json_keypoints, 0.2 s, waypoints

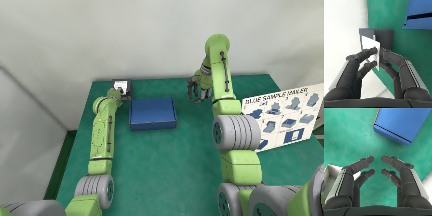R 568 -193 179, -7 12 -99, 89 45 0, 15, tips 19 -16 147, 18 15 147, -18 16 146, -18 -16 146. L 701 212 80, 82 0 -57, -57 0 -82, 0, tips 18 7 146, 18 -9 147, -18 -9 147, -18 8 146. Base. Camera 108 -4 722, 60 -3 -80, -5 -100 0
{"right": {"points": [576.2, -207.5, 297.5, 552.5, -200.8, 178.8, 584.2, -184.9, 178.6], "thumb": [18.6, -16.0, 146.6], "index": [18.4, 15.4, 146.8], "middle": [-18.4, 16.0, 146.2], "ring": [-18.4, -15.8, 146.2]}, "left": {"points": [602.9, 211.7, 149.2, 695.3, 212.2, 72.1, 706.8, 212.2, 88.4], "thumb": [18.3, 7.0, 146.4], "index": [18.4, -8.7, 146.9], "middle": [-18.4, -8.6, 147.0], "ring": [-18.4, 7.5, 146.4]}, "base": [0.0, 0.0, 0.000]}

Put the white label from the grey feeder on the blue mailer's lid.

{"right": {"points": [576.2, -207.3, 298.1, 553.1, -201.2, 179.1, 585.1, -184.7, 179.2], "index": [18.4, 15.8, 146.5], "middle": [-18.4, 16.3, 146.3], "ring": [-18.4, -15.7, 146.2]}, "left": {"points": [602.7, 211.4, 149.7, 694.4, 211.3, 71.7, 706.1, 211.3, 87.9], "thumb": [18.2, -4.6, 140.8], "index": [18.4, 9.7, 137.9], "middle": [-18.4, 9.8, 137.6], "ring": [-18.4, -7.9, 138.4]}, "base": [-0.1, 0.0, 0.000]}
